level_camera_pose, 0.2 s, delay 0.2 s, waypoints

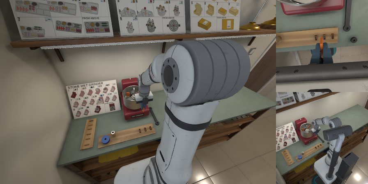R 37 502 450, 0 100 0, 97 -1 25, 5. Base. Camera 731, 0 63 78, 100 0 0
R509626362500600500597499525005 B500500500

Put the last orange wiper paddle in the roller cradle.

R500611383500600500597500525000
